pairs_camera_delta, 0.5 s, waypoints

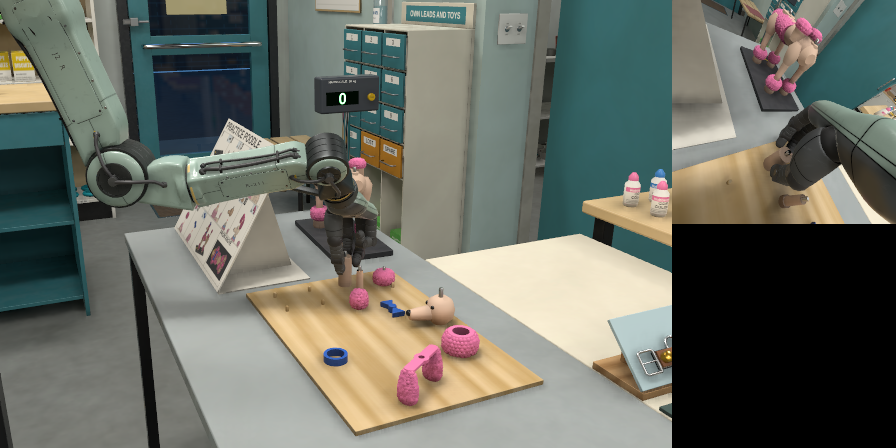R 19 72 1334, 0 95 32, 43 -29 86, 29, tips 20 32 149, 30 81 150, 8 80 150, -13 49 80. Camera 1327, 0 -95 -32

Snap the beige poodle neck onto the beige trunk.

position x=+0 y=+0 z=+0 rotation rx=-0.1 ry=-0.1 rz=-0.2 grip=-15 thumb thumb_x=+0 thumb_y=+4 thumb_z=+0 index index_x=+0 index_y=-9 index_z=+0 middle middle_x=+0 middle_y=-8 middle_z=+0 ring ring_x=+0 ring_y=+0 ring_z=-1
